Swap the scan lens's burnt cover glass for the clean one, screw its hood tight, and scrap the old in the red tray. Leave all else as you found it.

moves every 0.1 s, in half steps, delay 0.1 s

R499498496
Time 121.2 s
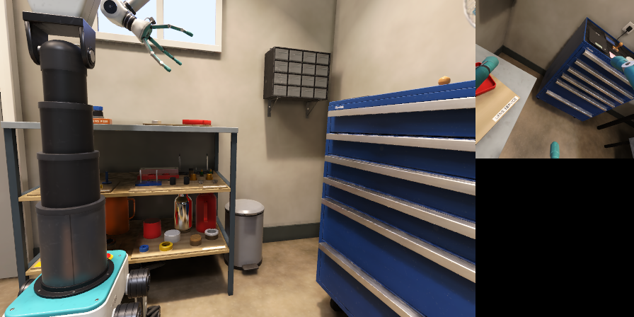C506 R436420513585551516522494403175t500404700i583548700m417548700e439324516

B500504500
B500516500
B500532500
B500547500
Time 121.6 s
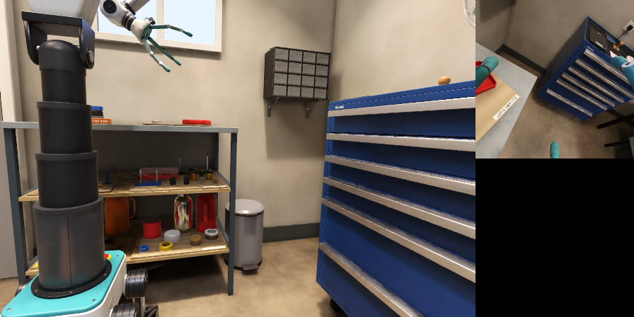C506 R435421512584552515522494403175t500404700i583548700m417548700e437324515

B500556500
B500561501
R492496496 B500559501
B500552500
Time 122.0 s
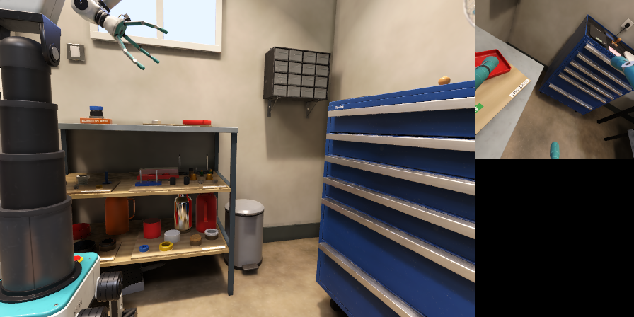C506 R408420507585551516522494403175t500404700i583548700m417548700e413324511

B500541500
B500527500
B500511500
hold
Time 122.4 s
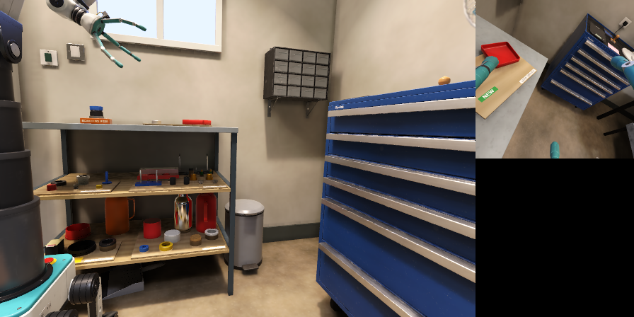C506 R392420504585550516522494403175t500404700i583548700m417548700e399324507

hold
hold
hold
hold
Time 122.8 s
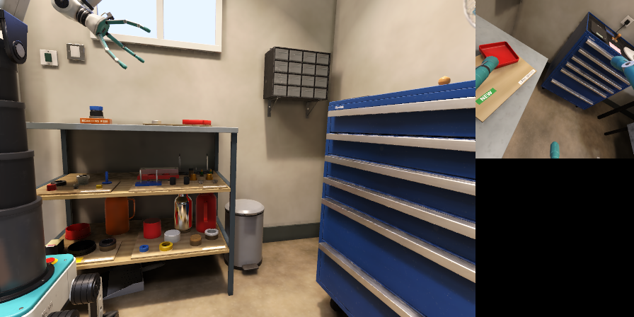C506 R396421505584552516522494403175t500404700i583548700m417548700e400324507

hold
hold
hold
hold
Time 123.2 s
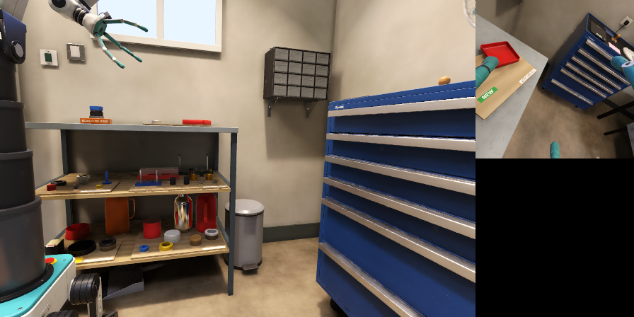C506 R394420504584551516522494403175t500404700i583548700m417548700e398324507

hold
R481510513509502512500t500505500i495497500m505497500 B500500500
R462526529515506524500t500511500i491495500m509495500
R437542549525510540500t500512500i490494500m510494500
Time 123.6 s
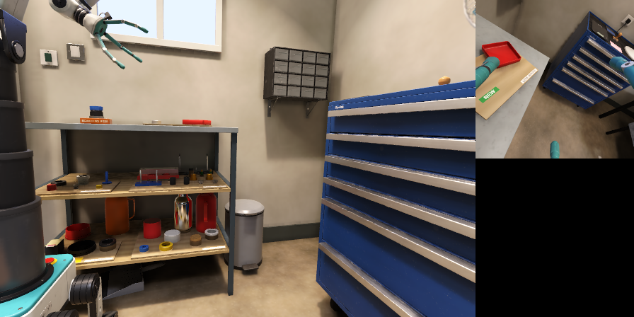C506 R393421506583553516522496402171t500407700i580546700m420546700e398324507

R420552562530514551500t500511500i491495500m509495500
R406558573535518560500t500511500i490495500m510495500
R397558579535520566500t500511500i491495500m509495500
R390556583534522568500t500511500i491494500m509494500
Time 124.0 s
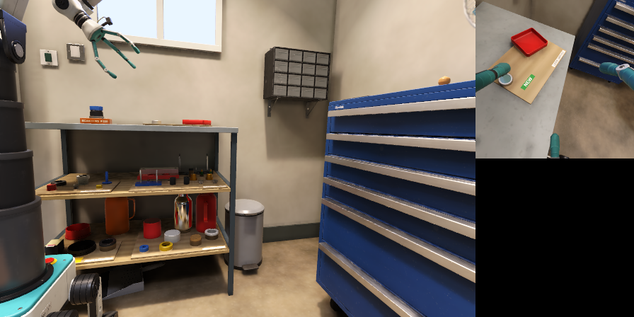C506 R379431516567571520511518402140t500424700i566539700m434539700e401326508

R385550586533524571500t500511500i491494500m509494500e539530507
R383546586531528572500t500503500i496497500m504497500e535534508
R380540585529530572500t500514500i482490500m518490500
R378532586525534572500t500502500i497499500m503499500
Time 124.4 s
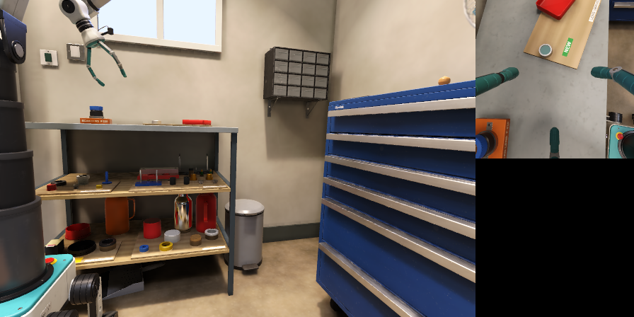C506 R359441532540588527486535407119t500434700i557532700m443533700e406331510

R379524588523536573500t500510500i489494500m511494500
R378514592518540572500t500495500i506504500m494504500
R379506594516546571500e516552515
R382500601511554570500e502550516
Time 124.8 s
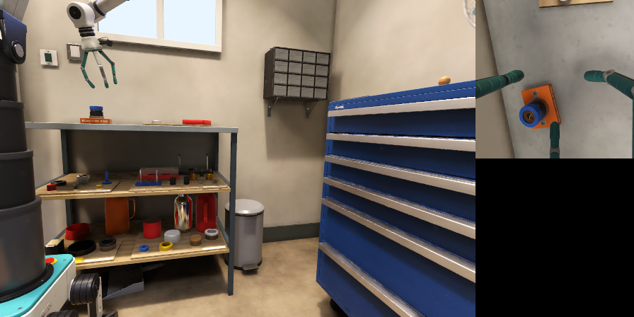C506 R338446547510594534453534419104t500440700i550529700m450529700e410339512

R384500607506562568500
R392500617500576564500
R405510618492588558500
R430538599475598541500
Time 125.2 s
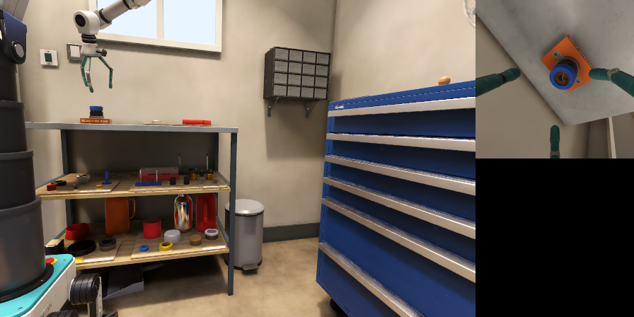C506 R318446566488592537418512444112t500437700i554531700m446531700e407347515

R456568565456600525500
R482580526443588508500
R501574497443572496500
R512554481452552490500
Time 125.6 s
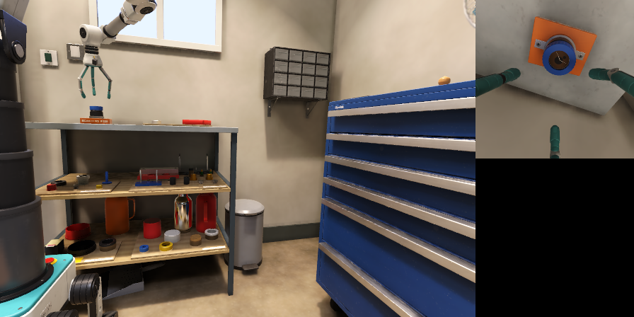C506 R312457576492598520400493495112t500437700i554531700m446531700e394361520

R512536476464536488500
R508518482480520492500
hold
hold
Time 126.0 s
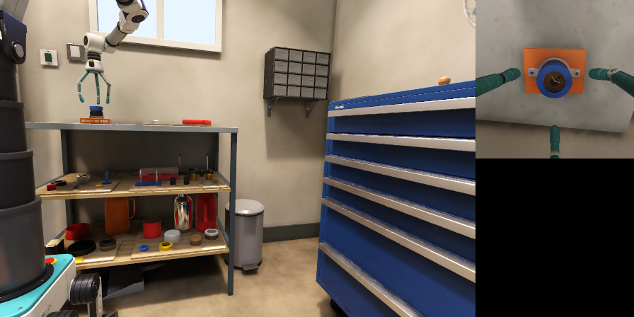C506 R314464572499600500401499516112t500437700i554531700m446531700e385369521

hold
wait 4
R499496496
R498496494
hold
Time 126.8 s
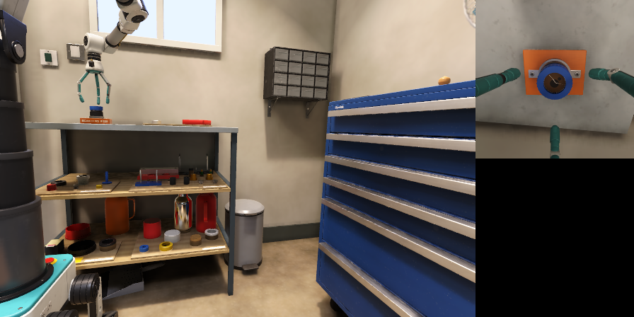C506 R314464572500600500401500517112t500437700i554531700m446531700e385369521

hold
hold
R501510491t500502500i499499500m501499500
R503522486t500507500i494496500m506496500
R505536485t500511500i491494500m509494500
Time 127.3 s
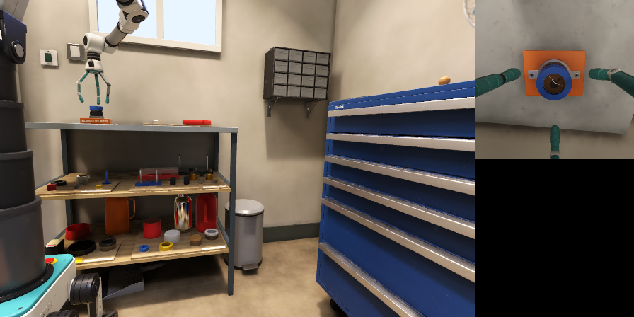C506 R314464571500600500401500517111t500438700i553531700m447531700e385369521

R504538488t500511500i491494500m509494500
R502534493t500504499i495497499m505497499
R499524496t500515498i481489497m519489497
Rt500502500i497499500m503499500
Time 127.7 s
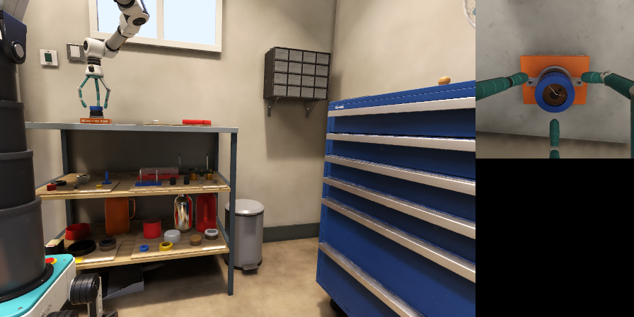C506 R315471570500600500401500517086t500450699i543524699m457524699e386372521

R499506496i503502501m497502501
hold
Rt500498500
hold
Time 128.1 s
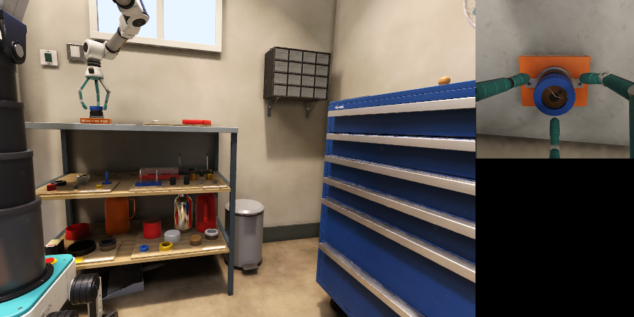C506 R315472570500600500401500517084t500451700i542524700m458524700e386373521

hold
Rt500506500i495497500m505497500
Rt500512500i490494500m510494500
Rt500512500i490494500m510494500
Rt500512500i489494500m511494500
Rt500504499i494497499m506497499
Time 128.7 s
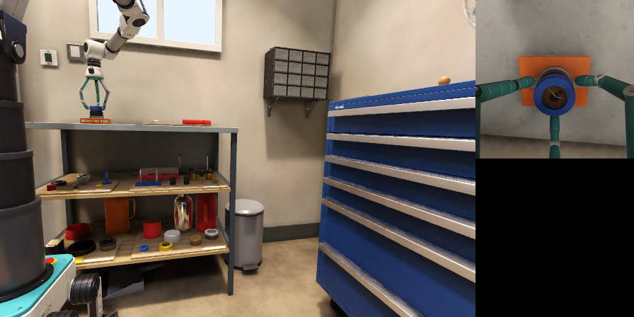C506 R315472570500600500401500517064t500462700i534519700m466519700e386373521

Rt500514497i482490495m518490495
Rt500526492i468482488m532481488
Rt500532490i461477484m540476484
hold
Rm538476485
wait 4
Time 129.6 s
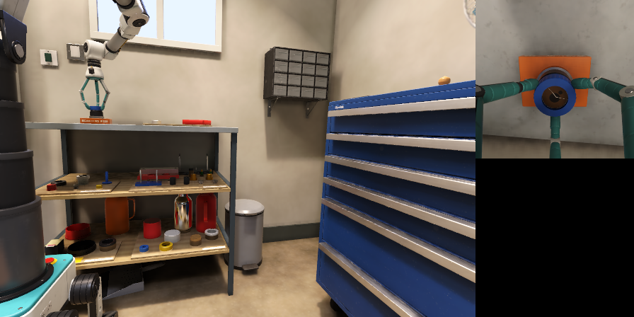C506 R315472570500600500401500517053t500467698i528517699m471518699e386373521

R497494497
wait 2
R497494497499488498500
R497492497499470498500
R497492497500432500500
R497492499500398500500i464475485
R497490499500374500500i467473486m542480484
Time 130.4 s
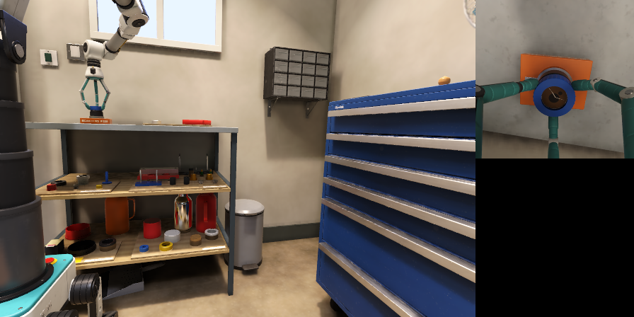C506 R315472569500600500400500503053t500467698i526519699m469514699e386374521

R497490499500364500500e499500498
R497490499500362500500
R497490497500362500500
R497490497500362500500i463475484m538477485
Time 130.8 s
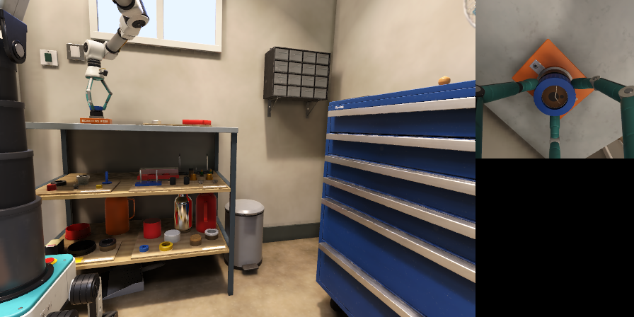C506 R315472570500600500424500435053t500467698i529517699m471517699e386374521

R499490496500360500500
R499490496502360499500
R499490496503362501500
R499490496501362502500
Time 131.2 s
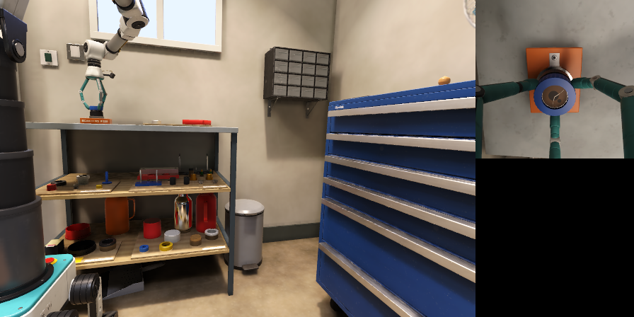C506 R315472570500600499492499400053t500467698i529517699m471517699e386375521

R499490496500362500500
R497490497500362500500
R497490497502362499500
R499490496501362502500
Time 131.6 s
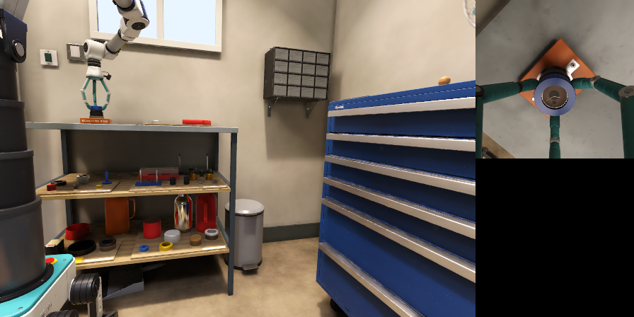C506 R315472570500600499565499424053t500467698i529517699m471517699e386376521

R499490496501360502500
R499490496500362500500
R497490497500362500500
R497490497500362500500
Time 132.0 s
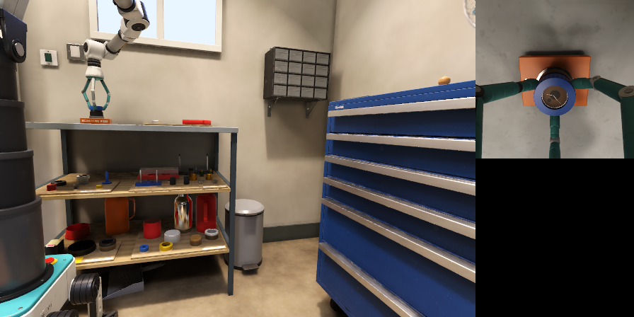C506 R315472570500600500600500492053t500467698i528517699m471517699e387377521

R499490496501362502500
R499490496501362502500i464474484m538476484
R499490496500362500500
R497490497500362500500
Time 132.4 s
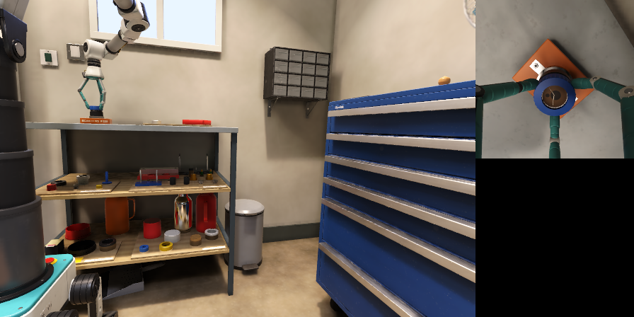C506 R315472570500600500577500564053t500467698i528517699m471517699e387378521

R497490497500364500500
R499490496500382500500e500496500
R499490496500406500500
R499490496500442500500
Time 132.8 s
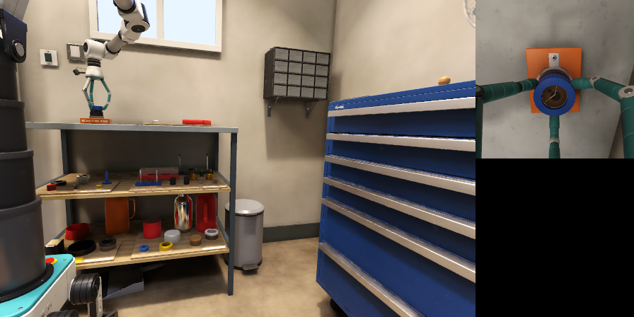C506 R315472570500600500511500599053t500467698i528517699m471516699e387379521

hold
hold
hold
hold
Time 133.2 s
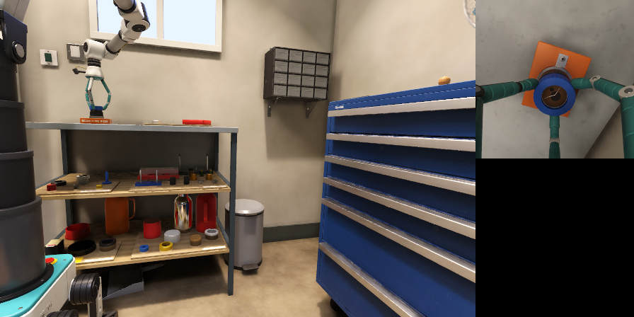C506 R315472570500600500486500599053t500467698i528517699m471516699e387378521

R499496496i464473484
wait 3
R499498496
hold
hold
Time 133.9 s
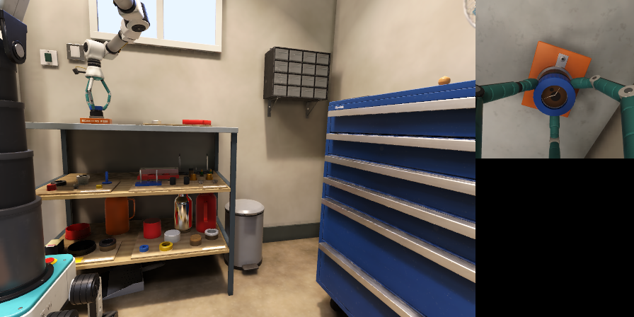C506 R315472570500600500486500599053t500467698i529516699m471516699e387378521

hold
R499496496t500529492i466475485m536478486
R499494496500504500500t500514497i483487495m518489495
R497490497500506500500t500499500i500500501m500500501
R497492497500510500500i501500500m499500500
R496492495500518500500t500499500i501501500m499500500
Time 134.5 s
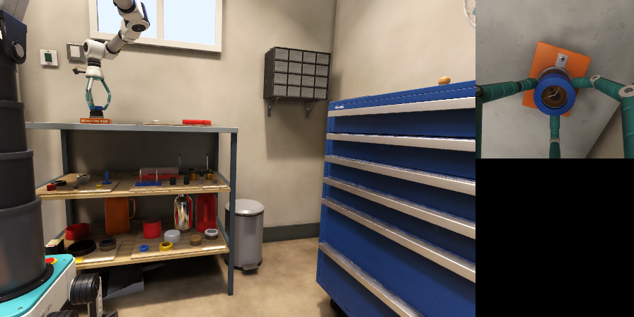C506 R315472570500600500488500599057t500465699i530517700m470518700e387378521

R499496496500554500500t500499500i501501499m499500499
R499498496500596500500t500497500i502502500m498500500
R499500498500628500500t500494501i506503500m495502500
R499500498500642500500t500495501i505503500
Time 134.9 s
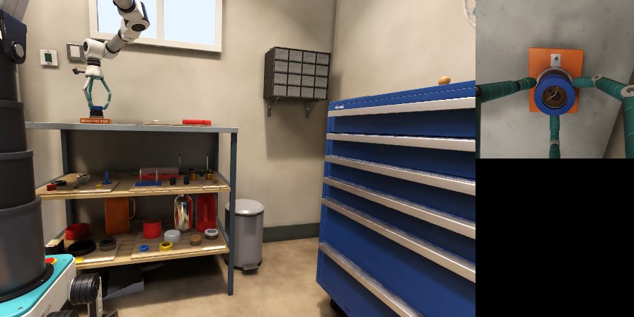C506 R315471570500600500522500598062t500462699i532518700m467519700e387378521

R499500498500646500500m497502500
R499498496500646500500m500501500
R499498496500646500500
R499498496500646500500
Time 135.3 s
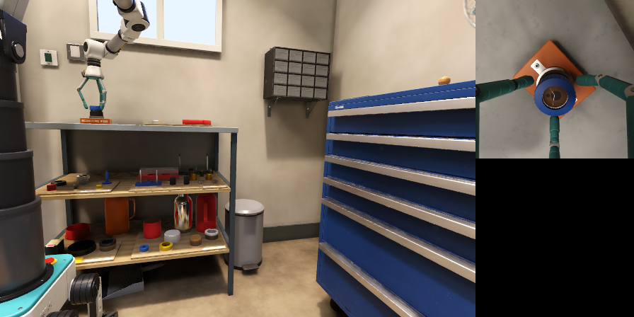C506 R315471570500600500586500550070t500459700i536521699m464521700e387378521

R499498498500646500500e496492500
R499498498500646500500
R499496498500646500500
R499498496499646498500
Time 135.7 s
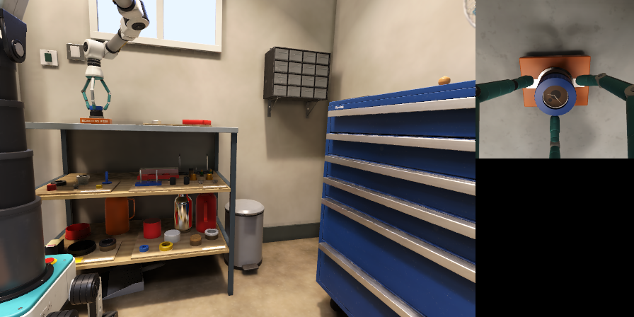C506 R315471570499600500595501470070t500459700i536521699m464521700e387377521

R499498496500646500500
R499496496500646500500
R499496496500646500500
R499496498500648500500
